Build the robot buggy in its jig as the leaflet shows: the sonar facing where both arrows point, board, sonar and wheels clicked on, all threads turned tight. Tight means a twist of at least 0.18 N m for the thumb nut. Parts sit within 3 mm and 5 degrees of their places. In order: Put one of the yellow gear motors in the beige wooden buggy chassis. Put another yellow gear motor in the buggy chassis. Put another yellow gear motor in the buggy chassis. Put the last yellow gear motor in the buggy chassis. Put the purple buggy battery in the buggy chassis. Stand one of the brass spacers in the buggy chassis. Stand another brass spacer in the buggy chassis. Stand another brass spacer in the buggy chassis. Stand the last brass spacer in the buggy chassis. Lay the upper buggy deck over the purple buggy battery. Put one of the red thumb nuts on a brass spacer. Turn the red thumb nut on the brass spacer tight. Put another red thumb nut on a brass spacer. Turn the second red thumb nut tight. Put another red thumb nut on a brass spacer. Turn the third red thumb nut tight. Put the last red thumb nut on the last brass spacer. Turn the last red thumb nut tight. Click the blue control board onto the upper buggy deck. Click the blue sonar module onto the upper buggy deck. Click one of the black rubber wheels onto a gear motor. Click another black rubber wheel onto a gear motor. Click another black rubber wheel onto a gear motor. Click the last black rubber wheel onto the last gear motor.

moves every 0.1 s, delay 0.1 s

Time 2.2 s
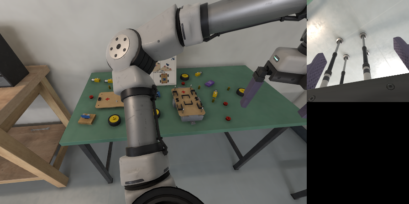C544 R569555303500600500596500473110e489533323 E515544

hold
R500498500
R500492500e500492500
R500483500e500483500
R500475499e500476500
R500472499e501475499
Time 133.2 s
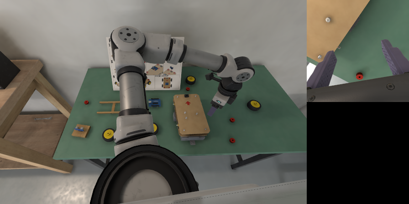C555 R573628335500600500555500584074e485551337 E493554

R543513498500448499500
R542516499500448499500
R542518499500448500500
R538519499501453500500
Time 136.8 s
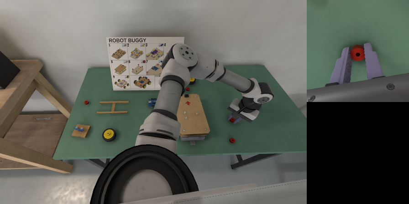C555 R605655333500600500427500569021e521564338 E493554

R500484501500499500500
R498474501500497500500
R493469504500492500500
R485469509500483500500
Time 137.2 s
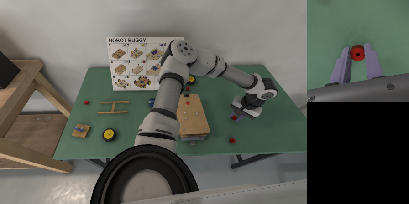C555 R605647333500600500425500567021e520561338 E493554

R476472515500472500500
R468474521500461500500
R462478524499454500500
R459481526499450500500
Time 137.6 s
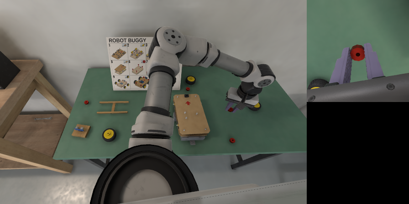C555 R595636340500600501405500530021e510552338 E493554

R457485527499449500500
R457489527500449501500e461492497
R457493527500449501500e462500498
R457498526500449500500
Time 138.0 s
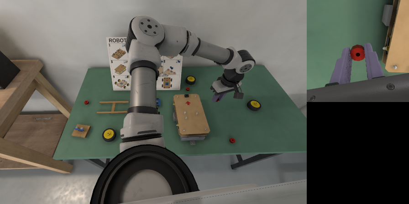C555 R578630351500600500408500461021e495545337 E493554

R460501525500452500500
R464504522500457500500e473502496
R472506517500466500500e477511499
R480506512500477500500
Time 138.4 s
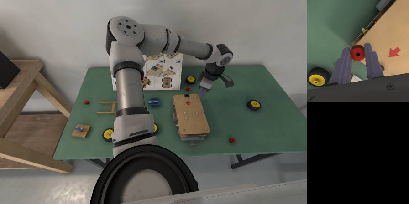C555 R562631360500600500449500414021e482544335 E493554

R489503507500487500500
R496501503
hold
hold
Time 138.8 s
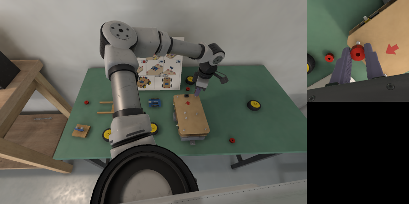C555 R558632363500600500464500407021e477547335 E493554

hold
R500502499
R501505499
R501508499500500501500
R501509499
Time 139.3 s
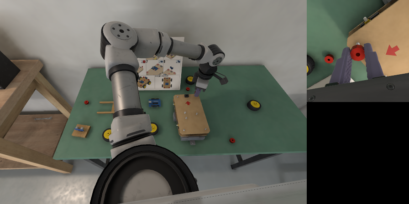C555 R559634362500600500464500407021e477547335 E493554

R500508499
R500507500
R500505500
R500504500500504500500
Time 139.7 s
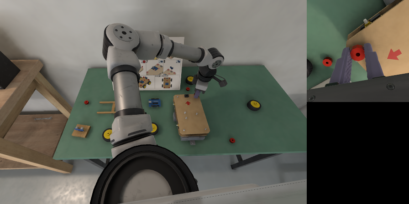C555 R559637362499600500464500407021e478549335 E493554

R500502500500523500500
R500501500500545500500
R500501500500558500500
R500501500500560500500
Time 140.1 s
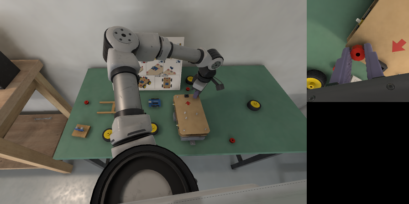C555 R559638362499600500430500428021e478551336 E493554

R500501500500560501500
R500501500500560501500
R500501500499561501500
R500501500499561500500
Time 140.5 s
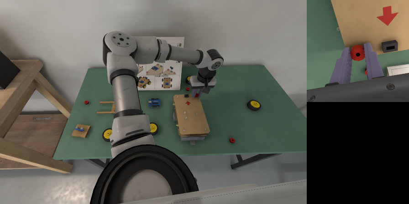C555 R559638362499600501400499503021e476554336 E493554

R500501500499561500500
R501501500499560501500
R501501500499560501500
R501501500499561501500
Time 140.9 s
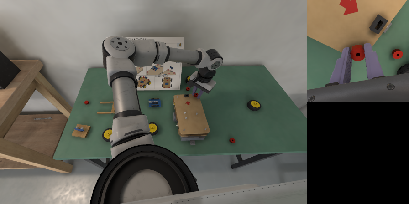C555 R559638362500600500435499576021e475557337 E493554

R500501500499561500500
R500501499499561500500
R500501499500560500500
R500501499499560500500
